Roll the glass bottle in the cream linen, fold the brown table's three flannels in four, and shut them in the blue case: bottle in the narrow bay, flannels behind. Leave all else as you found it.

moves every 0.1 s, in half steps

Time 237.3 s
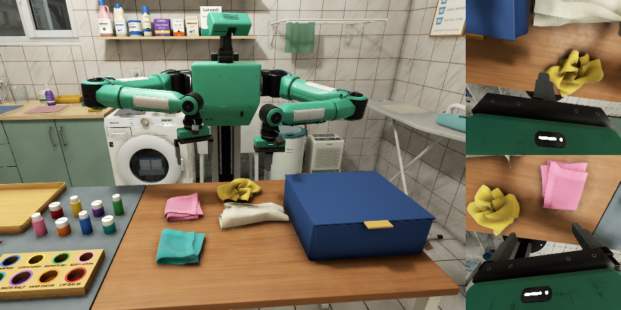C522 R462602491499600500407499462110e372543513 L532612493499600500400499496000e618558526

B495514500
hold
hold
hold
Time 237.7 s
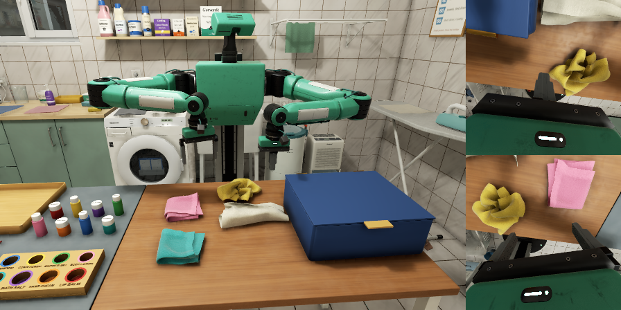C522 R464602491500600500407500462110e375543515 L534612494500600500400500496000e621558528

hold
hold
hold
hold
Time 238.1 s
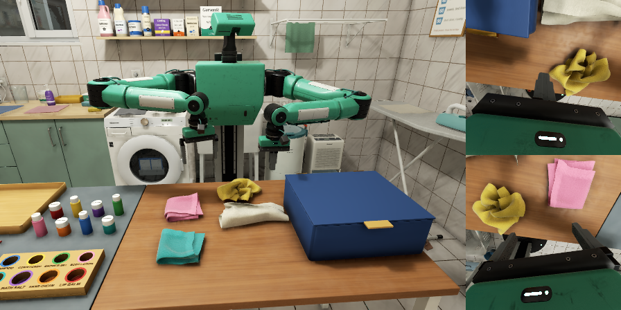C522 R465602492500600500407500462110e375543515 L535612494500600500400500496000e622558528

R498498501500500500493 L498498501500502500540
R491498502499494496500 L492498498500508500500
R483496502496488491500 L487498494500516500500
R475494500495482486493 L481500493500524500500
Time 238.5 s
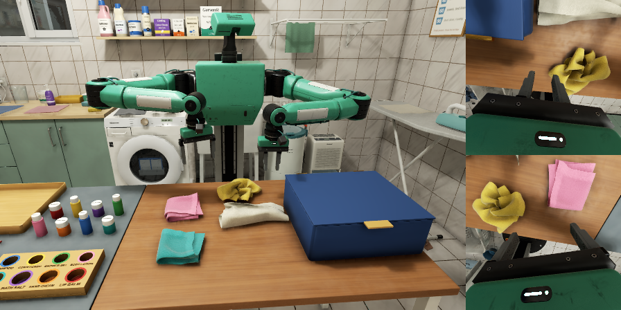C522 R463602492503600499409502458103e372543517 L533612493500600500400500503040e620558527

R471492500496478484500 L476500489500530500500
R471492500496478484493 L476502489498532499500
R473494501496478484500 L476502489498534501500
R473494501496478482493 L476502487499534502500
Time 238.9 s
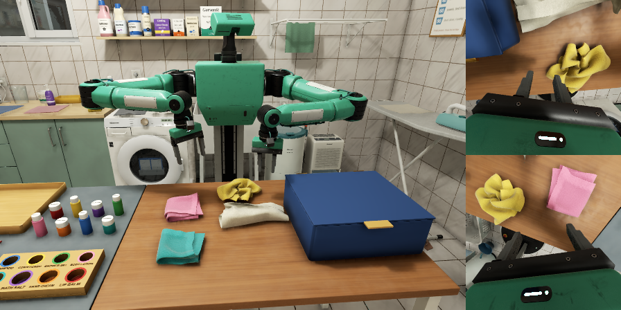C522 R457601491515599497419511443089e362546526 L528613491500600500404500527040e616559523

R473492499496478482500 L478504490500532500500
R473494501496476484493 L477504492500532500500
R475494501496476484500 L477504492500532500500
R477494502494478484493 L480506490500532500500
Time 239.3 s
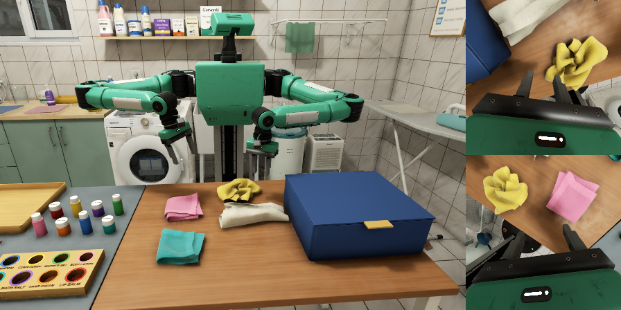C522 R451600491528596498432519429075e353548535 L522614488500600500414500550040e610559519

R477496502496478484500 L480506490499532502500
R477494502496478482493 L477506494499532502500
R479494503494478482500 L479506494498532499500
R481496501491480481500 L479506494498530499500
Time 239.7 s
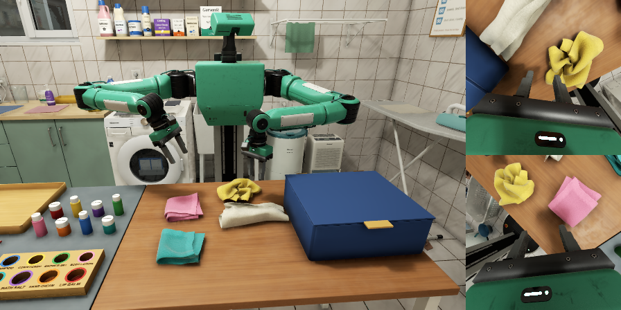C522 R445599491541591501448524418061e347551544 L517615486500600500429500570040e606560517

R481496501489482478500 L479506492499528502500
R481496501487484478500 L479508492499526502500
R483494502486484475500 L481512495500524500500
R485494502486484475500 L481514495500524500500
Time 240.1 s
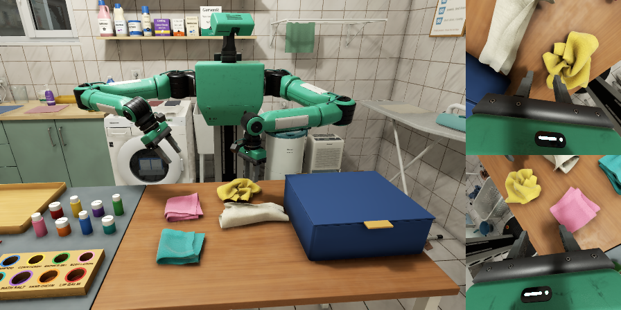C522 R441598491556583499464523409061e342553554 L512618484500600500445500583040e601561514

R484494504486484475500 L481514495500524500500
R482494504486484475500 L481516495500524500500
R484494504486486475500 L481516495499524502500
R486494505484484475500 L481518495498524501500
